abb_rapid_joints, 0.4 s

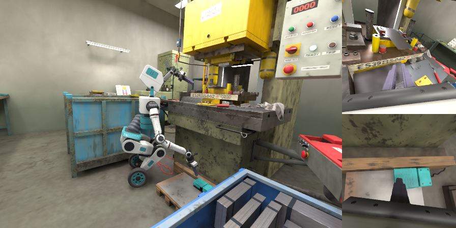R joints 7 25 -4 60 -146 44 -25, 473 -426 88, 41 1 -91, 18 -98 7, 0. L joints 147 6 -90 69 95 -74 -97, 514 -81 997, 83 -29 -47, -6 -89 45, 19. Torso joints 31. Base. Camera -150 -1609 890, 27 95 -16, 96 -26 4
T_ROB_R: MoveAbsJ [6.7,25.0,-3.7,59.7,-146.1,44.3,-25.2], vmax, fine, tool0;
T_ROB_R: g_MoveTo 0.0;
T_ROB_L: MoveAbsJ [147.1,6.0,-89.6,69.5,94.7,-73.8,-96.6], vmax, fine, tool0;
T_ROB_L: g_MoveTo 18.7;
Set_torso [31.5];
Set_base [0.0,0.0,0.0];

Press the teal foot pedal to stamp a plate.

T_ROB_R: MoveAbsJ [6.5,24.2,-2.2,59.8,-146.9,44.7,-26.1], vmax, fine, tool0;
T_ROB_L: MoveAbsJ [146.8,3.7,-92.3,67.0,90.2,-71.2,-78.7], vmax, fine, tool0;
T_ROB_L: g_MoveTo 23.6;
Set_base [0.1,0.0,0.0];
